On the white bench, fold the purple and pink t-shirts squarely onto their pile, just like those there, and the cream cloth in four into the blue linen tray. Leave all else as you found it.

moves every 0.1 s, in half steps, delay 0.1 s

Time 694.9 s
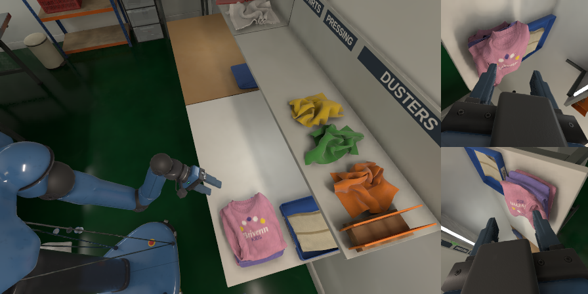C559 R504701233556557560437577487060e424731203 L485701321578560482563423514058e399733321

hold
R506504501
hold
hold
hold
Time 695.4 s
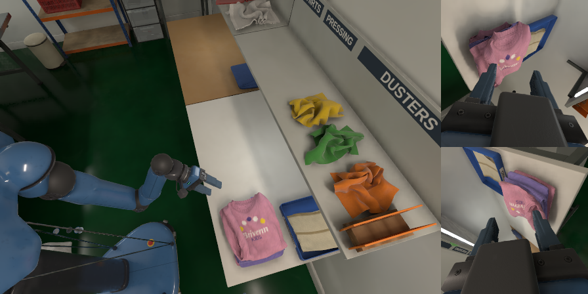C559 R504702233556557560437576487060e423731202 L485702321577561482563424514058e398733321

hold
hold
hold
hold
R499498506495498497500
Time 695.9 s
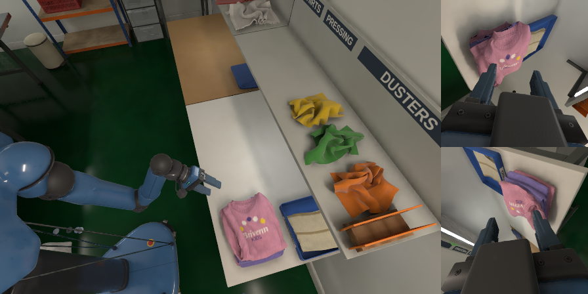C559 R504701233556557560437576487060e422731202 L485701321577561482563424514058e397733321

R500498515487494493503
R502500525480490491500
R503502530476488488500
R502502532474486487500
R502502532472486487505
